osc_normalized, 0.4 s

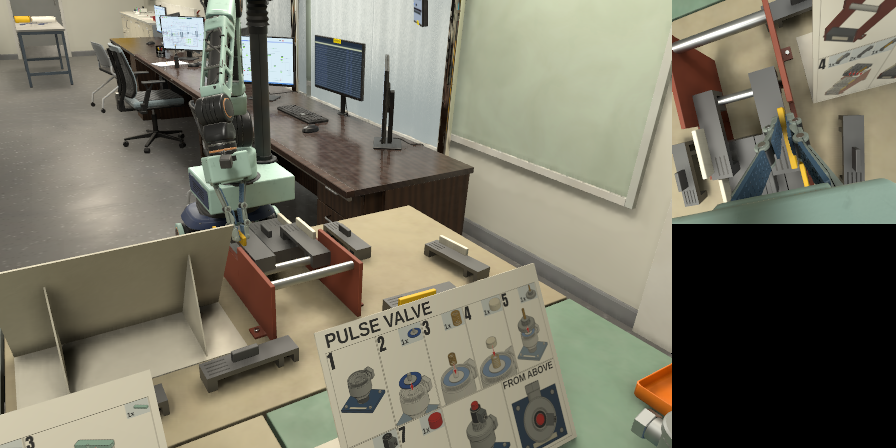R 426 -130 1008, 31 4 -95, 1 -100 -4, 10. Base. Camera 1519 -496 1557, -79 45 -42, 49 87 2

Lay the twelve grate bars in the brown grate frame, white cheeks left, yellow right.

[-0.001, -0.039, -0.138, 0.000, 0.000, 0.000, 1.00, 0.000, 0.000, 0.000]
